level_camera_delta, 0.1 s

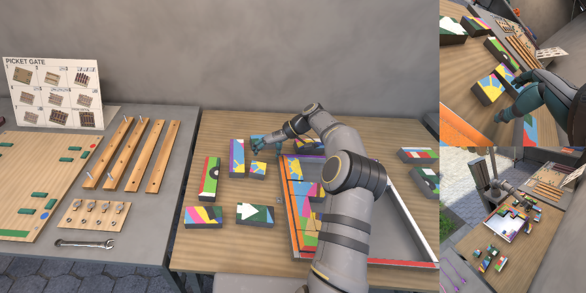R 175 588 539, -11 99 1, -99 -11 6, 69, tips 12 -1 105, 18 80 106, 4 81 105. Base. Camera 669, 0 71 70, 100 0 0

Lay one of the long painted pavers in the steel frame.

R428500524500500491499t500500500i500500500m500500500 B500500500
